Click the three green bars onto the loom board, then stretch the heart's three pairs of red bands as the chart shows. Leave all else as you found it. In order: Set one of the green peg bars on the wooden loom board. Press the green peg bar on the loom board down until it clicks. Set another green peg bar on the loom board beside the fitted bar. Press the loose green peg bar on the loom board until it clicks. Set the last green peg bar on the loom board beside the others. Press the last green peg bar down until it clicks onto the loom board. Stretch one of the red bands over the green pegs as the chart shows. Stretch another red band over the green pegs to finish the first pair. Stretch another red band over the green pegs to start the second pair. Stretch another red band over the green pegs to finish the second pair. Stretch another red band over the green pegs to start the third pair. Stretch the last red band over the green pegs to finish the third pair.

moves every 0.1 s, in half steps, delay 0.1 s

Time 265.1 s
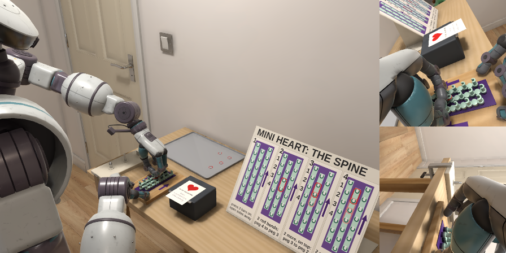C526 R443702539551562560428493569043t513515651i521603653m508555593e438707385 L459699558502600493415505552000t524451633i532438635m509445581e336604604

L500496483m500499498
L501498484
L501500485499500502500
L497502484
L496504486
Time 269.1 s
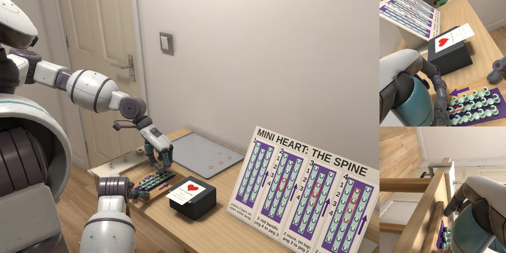C526 R443702539551562560428493569043t513515651i521603653m508555593e437706385 L465695558502600493415505552000t524451633i531438635m509444579e340604604

L538500572497498501500
L547502592497494503500t502491496e532502505
L548506599496490505500t502490495i499510494e539502505
L548508601496488505500t502488494i499511492e541506504
L548514599497486503500t503486493i501513491
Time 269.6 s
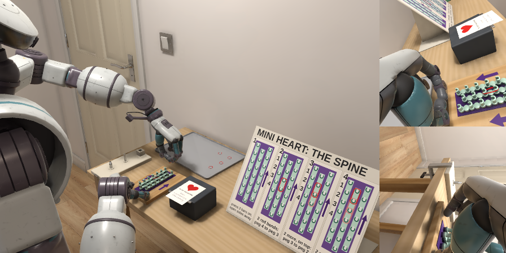C526 R443702538551562560428493569043t513515651i521603653m508555593e437707385 L474695577500600491413505549000t523450633i531438635m509444579e347605605

L546524598499488504500t504485492i503515489
Ri505495500 L541534584499492504500t505483491i504517488
L535542559
L524540536502498501500e533516497
L511522517
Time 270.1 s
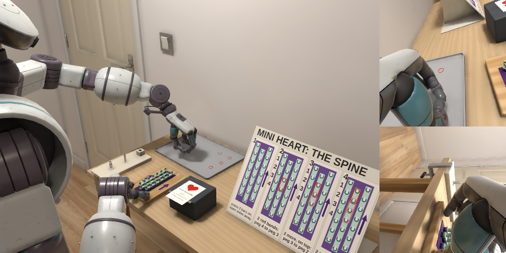C526 R443702539551562560428493569043t513515651i521603653m508555593e437707385 L486701599498599488409503541000t522450632i528438635m509444579e360611604

hold
L499504502t505484492i504516489
Lt504488494i503512492m500500499
Rt510502501 L501504503t503492497i502509495
Li502508495
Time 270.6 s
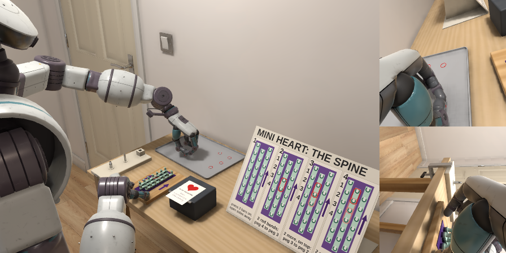C526 R443702539551562560428493569043t513515651i521603653m508555593e437707385 L487703601498599489409503541000t522450632i528438635m509444578e362612604

hold
L503504503t503492496
hold
Lm500500501
hold
